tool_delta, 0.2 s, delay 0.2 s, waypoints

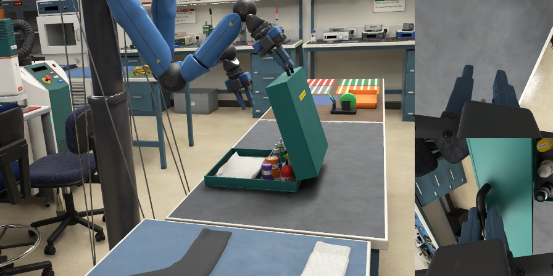R 243 211 1514, 57 80 -20, -75 60 27, 10. L 136 403 1843, 32 94 -11, -89 34 31, 28. Base. Camera 586, -2 28 96, 100 6 0

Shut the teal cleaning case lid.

R502583471499500499498 L500500500499500500500 B500499500
